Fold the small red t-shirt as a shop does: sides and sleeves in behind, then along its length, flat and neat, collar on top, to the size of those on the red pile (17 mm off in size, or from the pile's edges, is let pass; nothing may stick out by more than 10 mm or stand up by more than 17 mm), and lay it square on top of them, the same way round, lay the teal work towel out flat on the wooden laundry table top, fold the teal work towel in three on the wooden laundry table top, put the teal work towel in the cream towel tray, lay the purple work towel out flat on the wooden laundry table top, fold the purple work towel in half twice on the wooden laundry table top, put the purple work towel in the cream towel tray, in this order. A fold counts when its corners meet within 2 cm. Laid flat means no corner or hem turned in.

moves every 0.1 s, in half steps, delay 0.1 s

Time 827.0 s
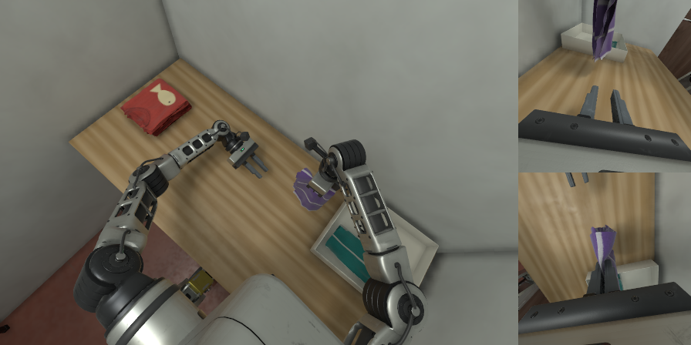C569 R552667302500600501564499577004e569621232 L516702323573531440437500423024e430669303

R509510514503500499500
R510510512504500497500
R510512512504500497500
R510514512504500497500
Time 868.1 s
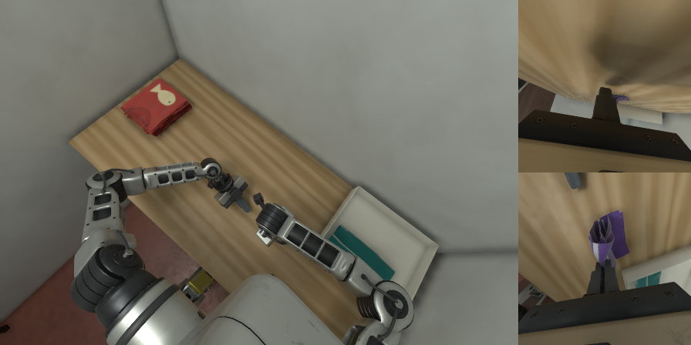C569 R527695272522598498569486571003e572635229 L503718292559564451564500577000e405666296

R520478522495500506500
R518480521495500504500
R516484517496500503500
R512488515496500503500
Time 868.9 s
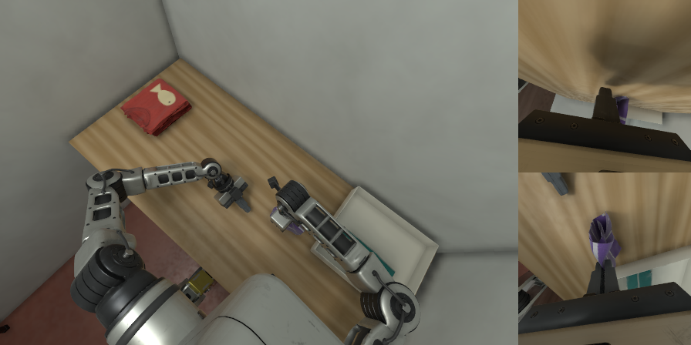C569 R534688280515598491570496571003e572632229 L503718292559565451564500577000e405666296

hold
hold
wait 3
R501490503499498502500
R504482505
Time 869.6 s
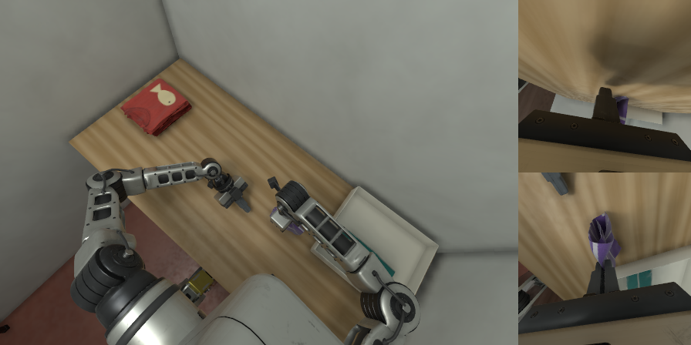C569 R534688280515598491570496571003e572632229 L503718292559564451564500577000e405666296

R506478505499496502500
R506476505
R507474508499496502500
R508472506497496501500e498470504
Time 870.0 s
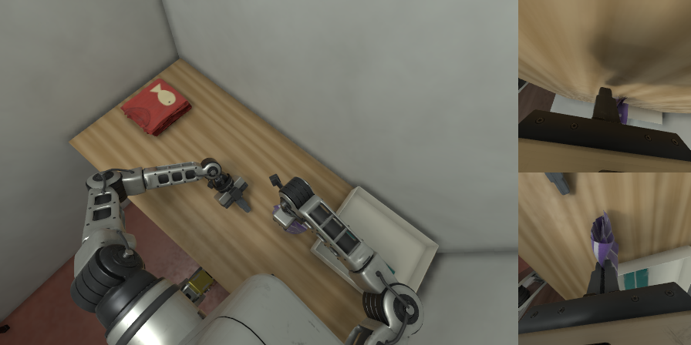C569 R536683281514599491568497573003e572630229 L503718292559564451564500577000e405666296

R508472506497494501500e502462501
R511470508499494502500e500468500
R513472509499494502500
R515472510497494501500
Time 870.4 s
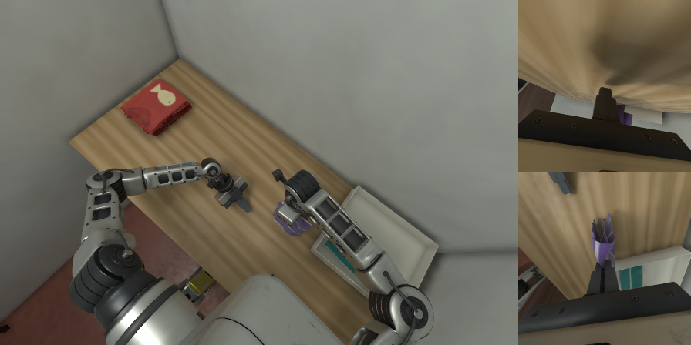C569 R537677282514599490565499576003e572623230 L503718292559564451564500577000e405666296

R517470511498488499500
R518468509500480500500
R525466509500476500500e507472490
R529466509500476500500e506460489
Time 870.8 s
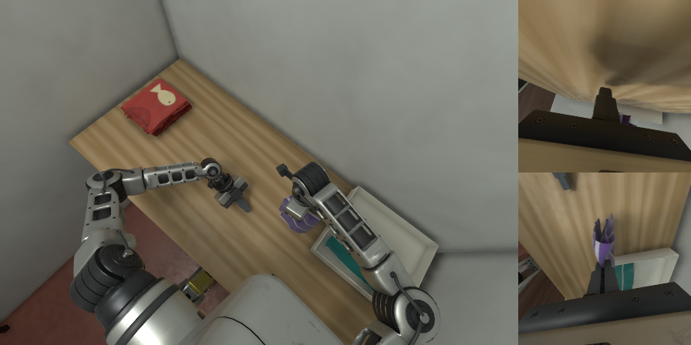C569 R541671285514599491558499582003e572619229 L503718292559564451564500577000e405666296

R534468509500476500500
R539468507498474499500
R542470506499474497500
R542474506501474498500
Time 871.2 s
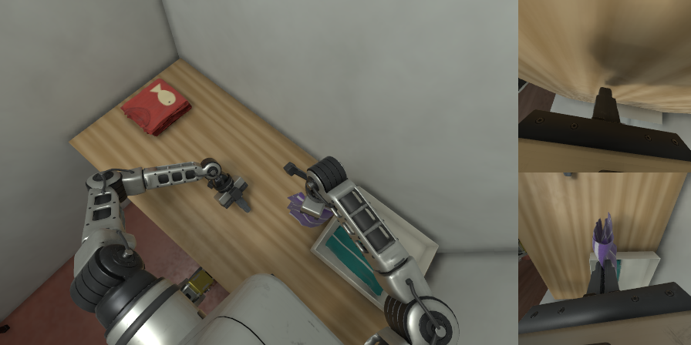C569 R548663286516598493541500591003e574613227 L503718292559564451564500577000e405666296

R544480507500472500500
R546484506498472499500
R546490504499472497500
R546496504501474498500
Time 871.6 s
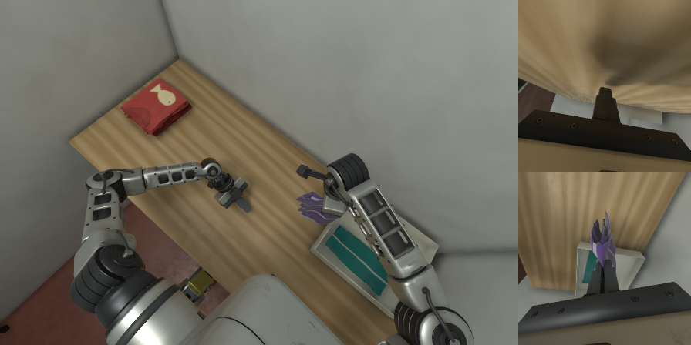C569 R558659288518598496522500598003e577611224 L503718292559565451564500577000e405666296

R548498503500474500500
R551498502500474500500
R552498500501472498500
R553498498501474498500
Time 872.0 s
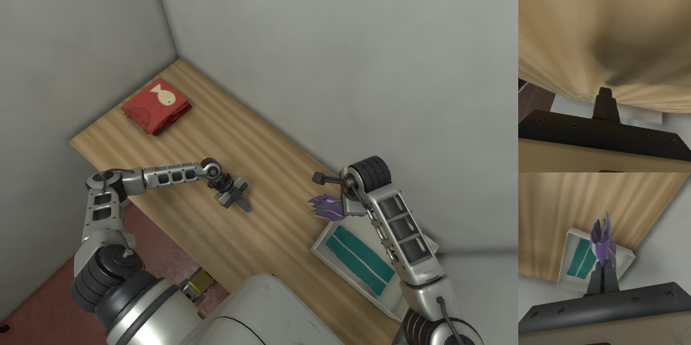C569 R568658288519598500502499600003e580611220 L503718292559564451564500577000e405666296

R555498499500474500500
R555498499500474500500
R553498498501474498500
R551498497501474498500
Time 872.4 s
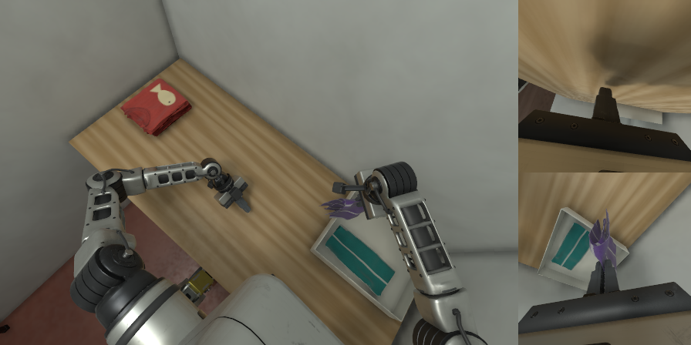C569 R580657288519598504482499598003e584612215 L503718292559564451564500577000e405666296

R549500497498474499500
R548500498498474499500
R546500499501476498500
R544500498501476498500
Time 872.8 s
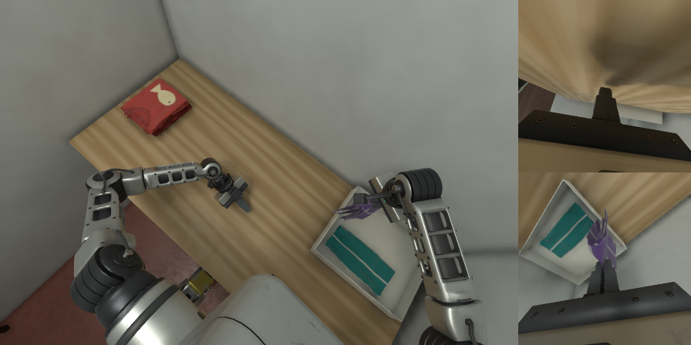C569 R591657288518598508463500593003e586612212 L503718292559564451564500577000e405666296

R545506496500476500500
R547512497500476500500
R544518498500478500500
R539522498500480500500
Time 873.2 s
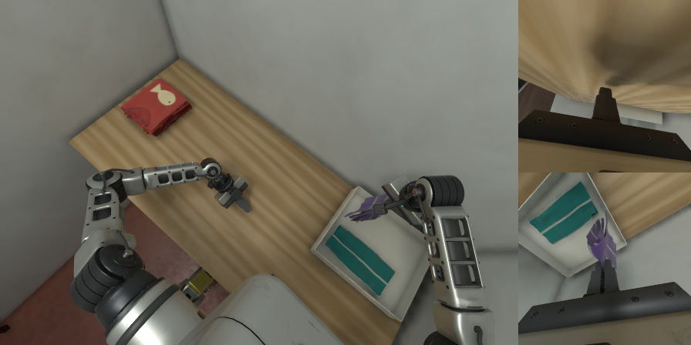C569 R600658287517598511449500586003e588614209 L503718292559564451564500577000e405666296

R531524496500480500500
R524524497500480500500
R516524499500486500500
R512524499500492500500
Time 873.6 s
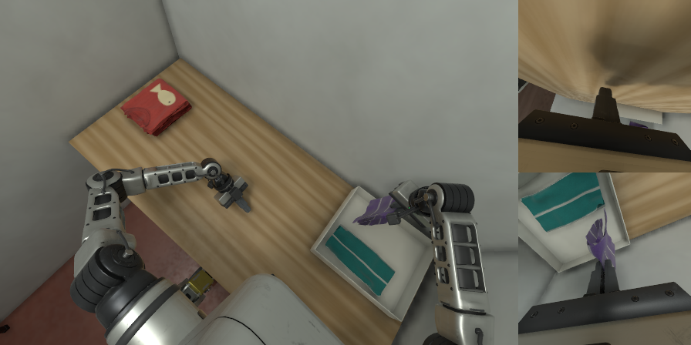C569 R608664286515598514435500576003e589617208 L503718292559565451564500577000e405666296

R507526499500494500500
R505526498
R503526499500498500500
R501526498500498500500
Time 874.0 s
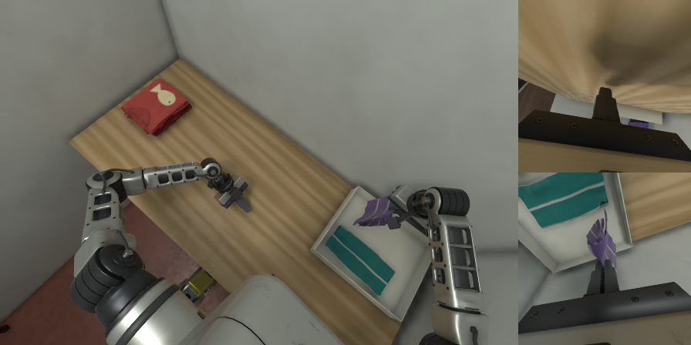C569 R610669286514598514431499572003e590620208 L503718292559565451564500577000e405666296

R500526500
R502522501500498500500
R500512500
hold
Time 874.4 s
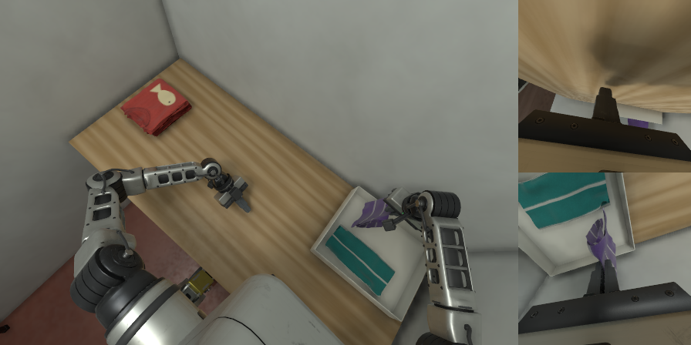C569 R611675286514598514430500572003e590622207 L503718292559565451564500577000e405666296

R500500500
hold
hold
hold
hold
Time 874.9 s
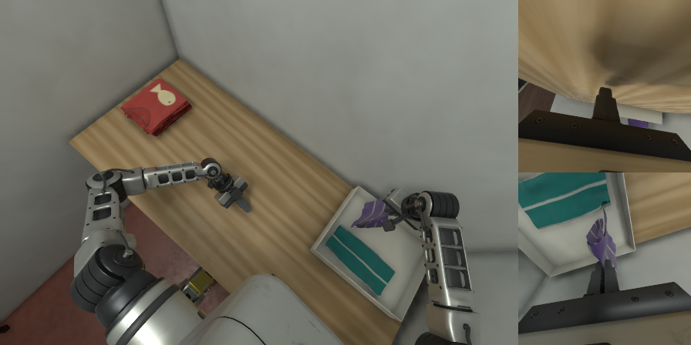C569 R611675286514598514430499571003e590622207 L503718292559564451564500577000e405666296

hold
hold
hold
hold
R489502508499498502500
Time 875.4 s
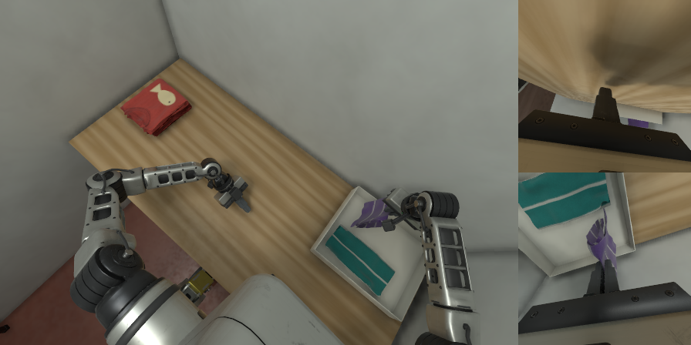C569 R611675286514598514430499571003e590622207 L503718292559564451564500577000e405666296

R480506517495500504500
R480510517495500504500
R485512512495500504500
R493514505
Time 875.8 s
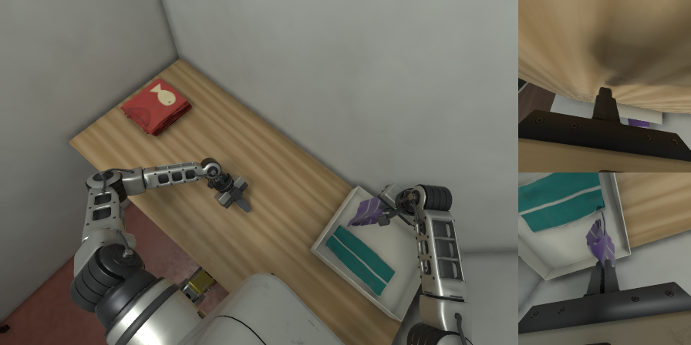C569 R607677289511599512430499571003e588623211 L503718292559564451564500577000e405666296

R496516503496500503500
R503518499
R505516496
R511512492
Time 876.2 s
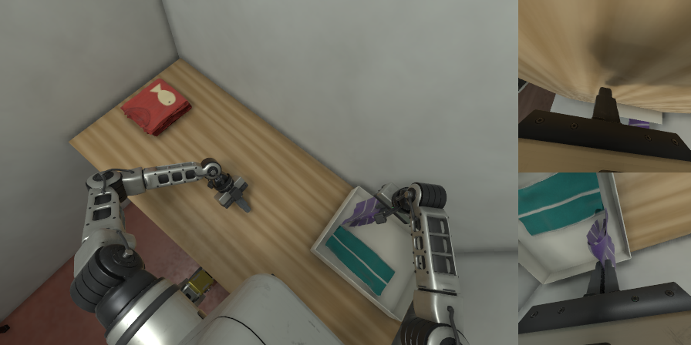C569 R607680289509599510430500571003e586625214 L503718292559564451564500577000e405666296

R515508488
R517506484
R520504483
R519504485
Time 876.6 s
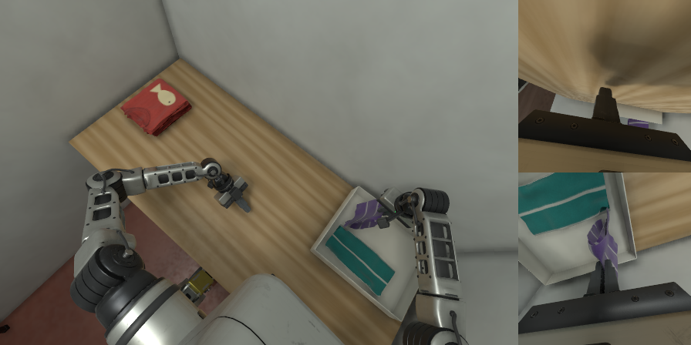C569 R610682287510599510430500571003e588626212 L503718292559564451564500577000e405666296

R516504486
R517504484
R519502485
R518502487
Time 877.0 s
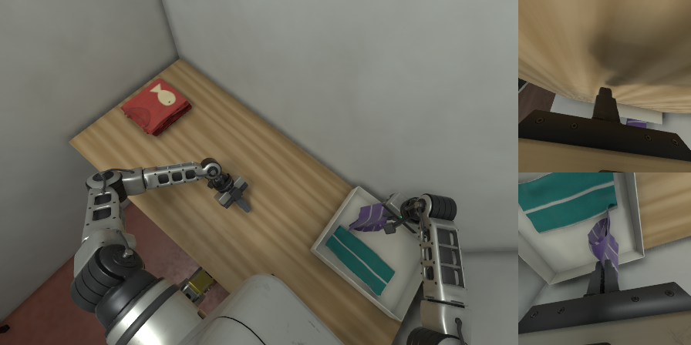C569 R614683283510599510430500571003e589626209 L503718292559564451564500577000e405666296

R516504486
R516504486
R516504486
R516506486
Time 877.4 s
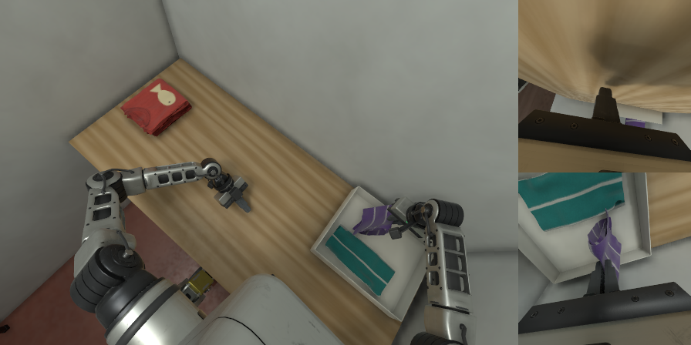C569 R618684280510599510430500571003e591626207 L503718292559564451564500577000e405666296

R515506488
R509504491
hold
R500500500
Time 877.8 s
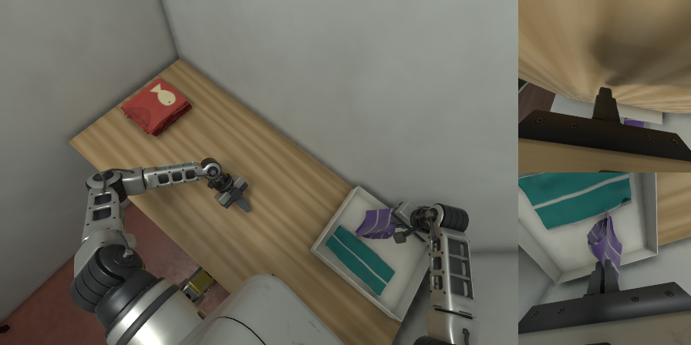C569 R620685278510599510430500571003e591627205 L503718292559564451564500577000e405666296

hold
hold
hold
hold
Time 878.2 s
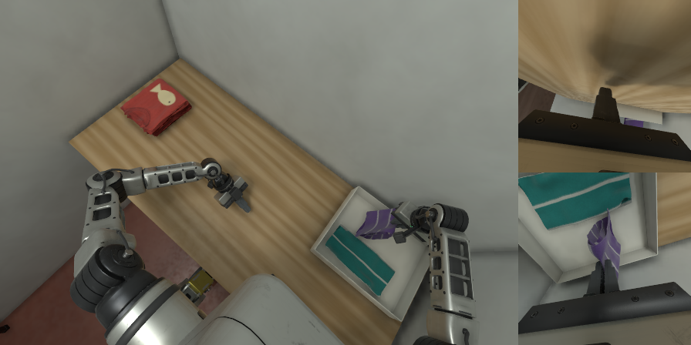C569 R620685278510599510430500571003e591627205 L503718292559564451564500577000e405666296

hold
hold
R500502500503500499500
R501504498505500496500
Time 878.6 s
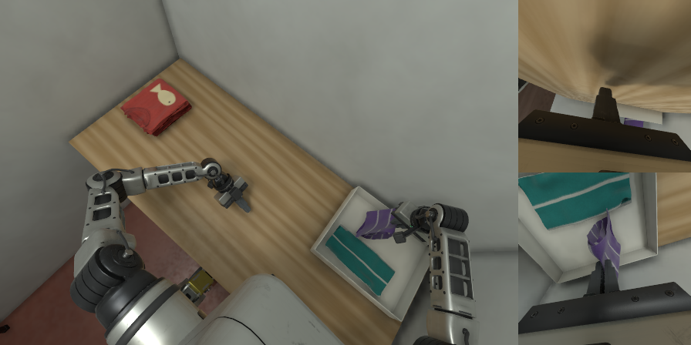C569 R620685278510599510430500571003e591627205 L503718292559564451564500577000e405666296

R502506496505500494500
R502506496508500493500
R501506498509500491500
R501504498510500489500
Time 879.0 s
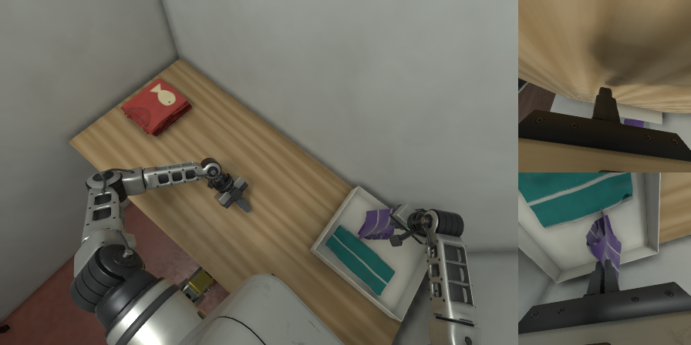C569 R620686278514598514430499571003e593628201 L503718292559564451564500577000e405666296

R501504498509498491500
R500504500509498491500
R500502500508500493500
R498500499505500494500
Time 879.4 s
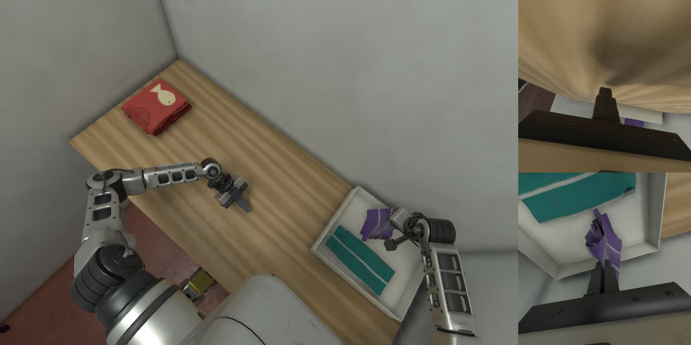C569 R620687278521595522429499571003e595628196 L503718292559564451564500577000e405666296

hold
hold
hold
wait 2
R497480501495500504500 L496484503503502495500
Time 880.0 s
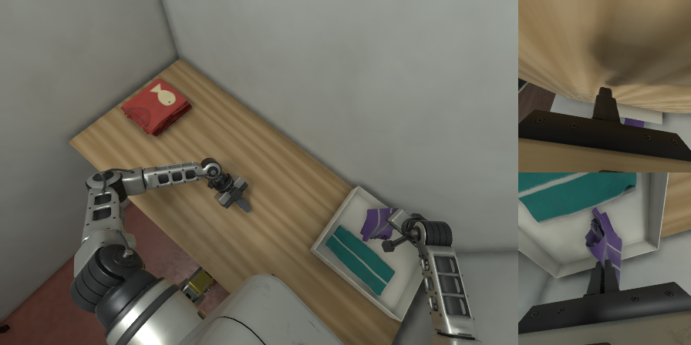C569 R620687277523594524430500571003e596628194 L503718292559564451564500577000e405666296

R495460502490500511500 L495470506506504492506
R491448504489500512500 L494464508509506491500
R491450504490504511500 L494464508509506491500
R491448504495508506500 L495464506507506490500
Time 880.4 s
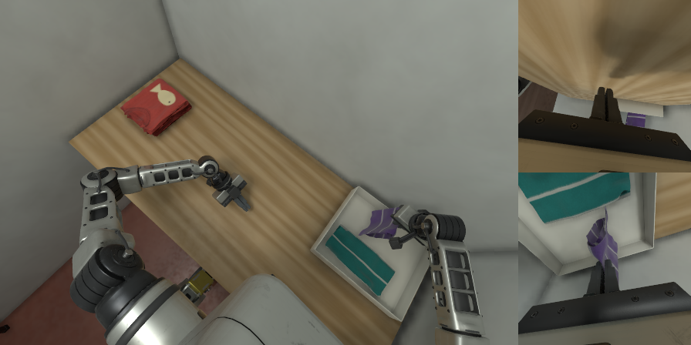C569 R620681278518596519430499571003e594625197 L502714293560564452565495576002e402663296

R490446502496512503500 L493466505507508490505
R488446501498514499500 L495470506507508490500
R487448502500514500500 L495474504507506490504
R487456502499514502500 L495476504509506491500
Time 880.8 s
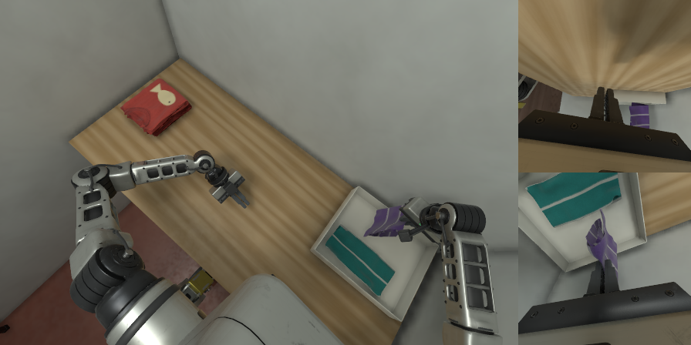C569 R617668278516598514436500577003e593620200 L501705295562562453569485571004e400659297

R487466502499516502500 L495480506512508490500
R485478503499522502500 L496482507513510489500
R485486503499528502500 L497482505514510487503
R484488505499532502500 L497482505515510488500
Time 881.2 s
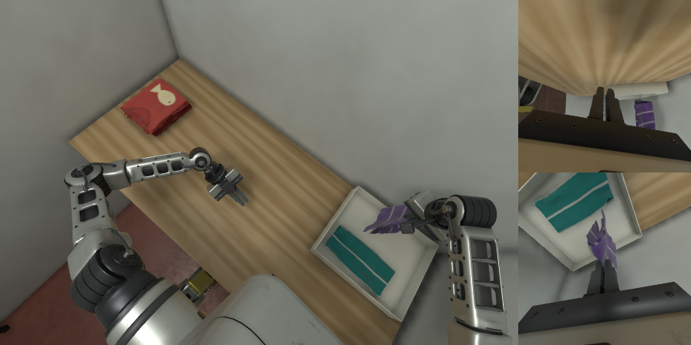C569 R614660279517598511447499585003e592616202 L500701296564561454571474565006e397657297

R482490504499532502500 L495484504515510488500
R482490504501532503500 L495484504515510488500
R480492503500532504500 L497484505515508488500
R480492503498534504500 L497484505515508488500
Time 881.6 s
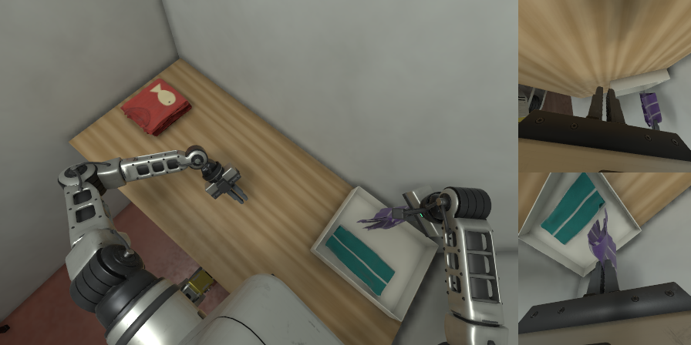C569 R611659280517598507465499594003e590614205 L499698297566560456573462557008e395655296

R479492505499534502500 L497484505515510488503
R479494505499532502500 L497486505515510488500
R479496505501532503500 L496486507515510488500
R478496507501532503500 L497486505515510488500
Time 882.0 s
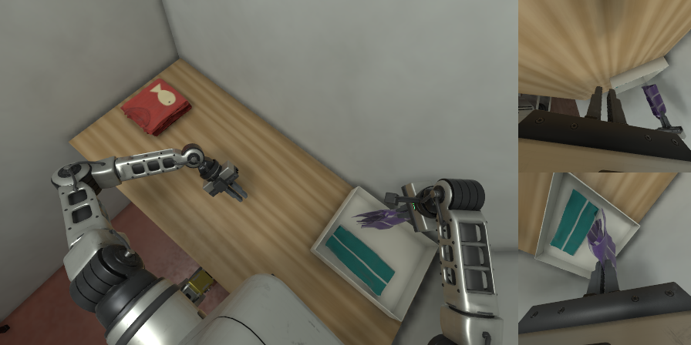C569 R606657281516599502493499600003e588613209 L499694298569559459572447545011e393653296

R478496504498532504500 L499486506515510488500
R478498504498532504500 L499486506515508488500
R478500507499532502500 L497486505515508488503
R478500507502532501500 L497488505515510488500
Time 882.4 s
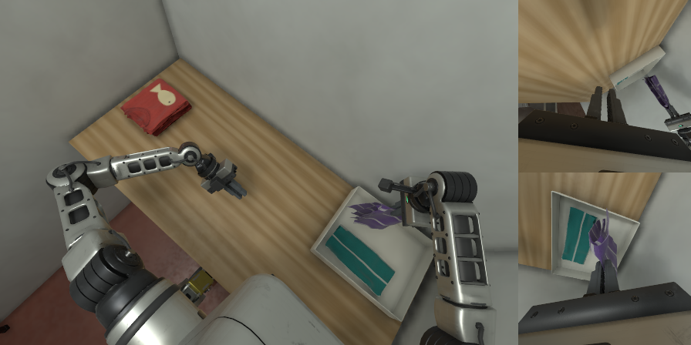C569 R601656282514599498517500598003e586613212 L498691300572557461569436533011e392651295

R478500507502532501500 L499490506515510488500
R479500505500532500500 L499490506515510488500
R478500507500532500500 L500490504515510488500
R477500508500532500500e488492514 L499492506515510488500
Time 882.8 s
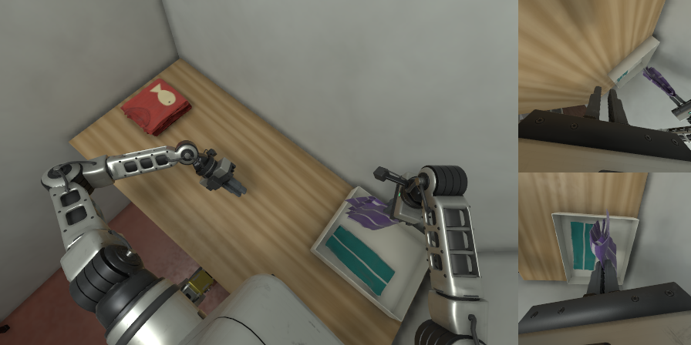C569 R597656283512599495541499591003e585613215 L498688301574555462565426520014e390650295

R478500507500534500500 L499492506515510488503
R478500507502534501500 L499492506515508488500
R476502508502532501500 L500492504515508488500
R476502508500532500500 L500494504515510488500
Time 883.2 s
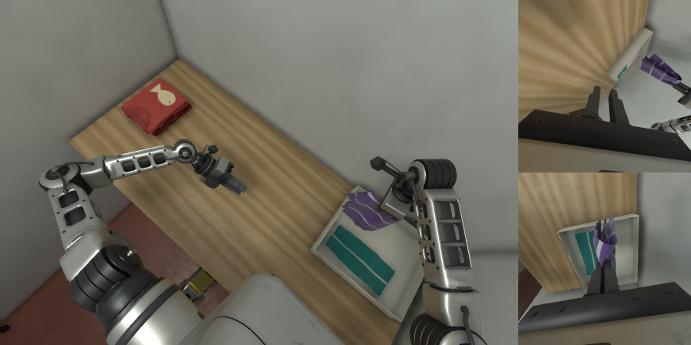C569 R592656285511599493562499578003e582612217 L498686302577553463559419506017e390650294

R477502508500532500500 L500496504515510488500
R477502508499532502500 L500498504515510488500
R476502508501532503500 L502496505515510488503
R475504509502532501500 L502498505514510487500
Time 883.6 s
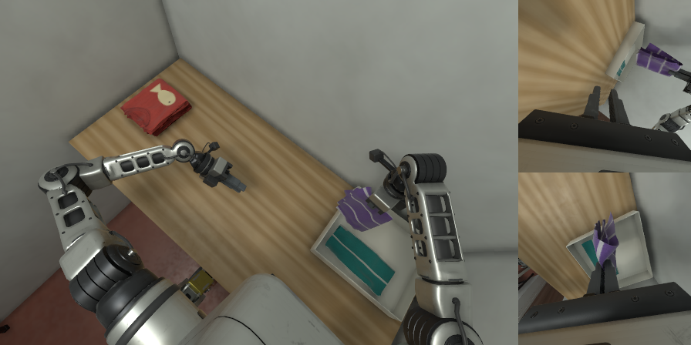C569 R587657286508599490579499561003e580612220 L498685303579550464551414492017e389651293

R477504508500530500500 L500498504514508487500
R486502506500518500500 L501498503508504493500
R495500502500506500500 L502500501504502497500
hold
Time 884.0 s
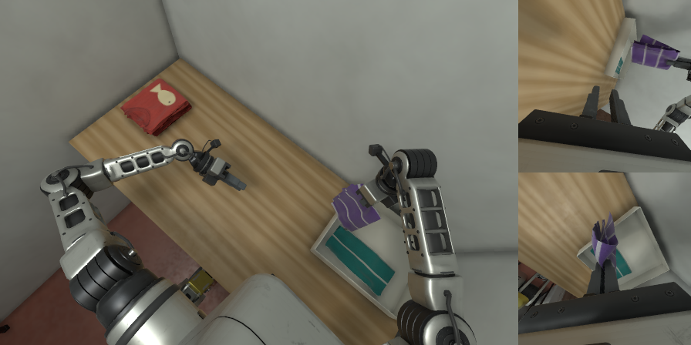C569 R582657288506599490590500544003e578612223 L498685304580547463543412481020e389652292

hold
hold
hold
R494500503500512500500 L505496498508502497500
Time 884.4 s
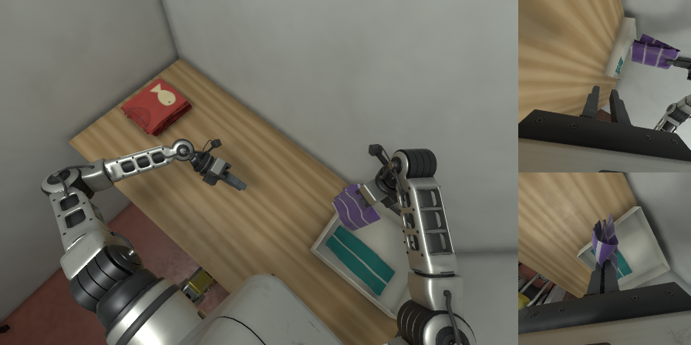C569 R582657288505599490590500543003e578612222 L498685304581547463542412481020e389653292

R487500507500526500500 L513492498514502494503
R483500507498530499500 L516490499518502491500
R483502507498528499500 L516490499520504492500
R485502508500528500500 L516488499520504492500
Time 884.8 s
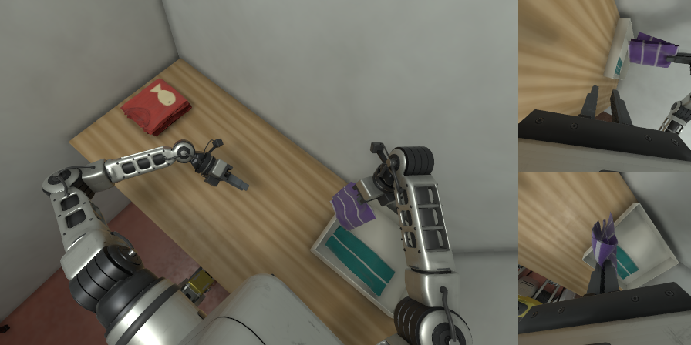C569 R580657289504599488596500529003e577612224 L500684304582547466539412472023e390653292

R485502508500530500500 L517490498518504491500
R485500508500530500500 L515490497519502490500
R485502508498528499500 L514490499519502490500
R486502506499528502500 L514490499520504492500
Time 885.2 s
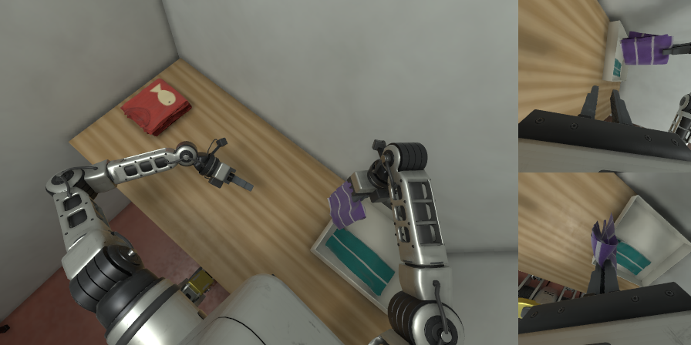C569 R577658291502599487599500511003e575613226 L503681304584546470533414460023e391654292

R486502506499530502500 L516490499520504492503
R487502507500530500500 L516490499518502491500
R486502506498528499500 L517490498518502491500
R486502506498528499500 L516490499518504491500
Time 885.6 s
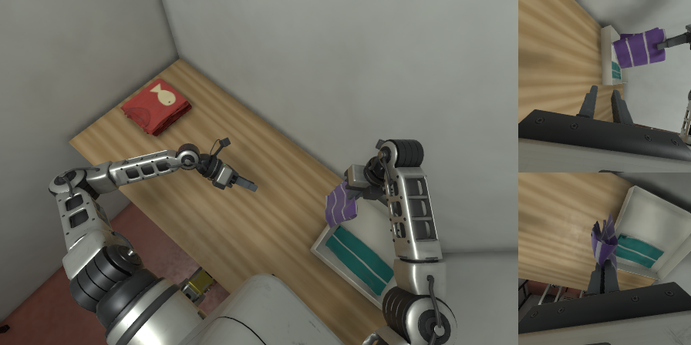C569 R573658292498599487599500486003e573613228 L507679303586545476526420446026e392656292

R487502507500528500500 L516490499518504491500
R488502505500530500500 L514490499518502491500
R488504505500530500500 L515490497520502492500
R488504505500528500500 L514490499520504492503
